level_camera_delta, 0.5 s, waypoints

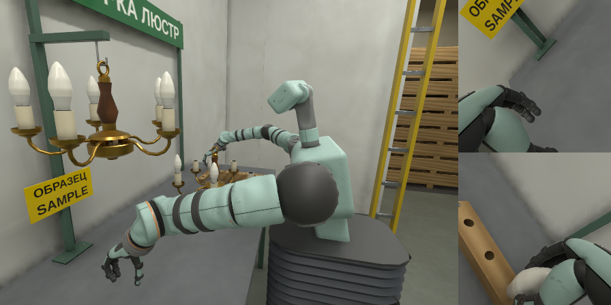R -117 435 1430, 0 100 0, -100 0 3, 28, tips 13 18 104, 21 58 105, 5 59 105. L -228 412 445, 0 100 0, 97 0 -26, 45, tips 12 -10 104, 20 -68 105, 6 -68 105. Base. Camera 498, 0 24 97, 100 -2 0

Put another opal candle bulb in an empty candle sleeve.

R500475500500501500485t501511498i498493499m500494499 L500500500500500501499t500499500i500500500m500500500 B500500500
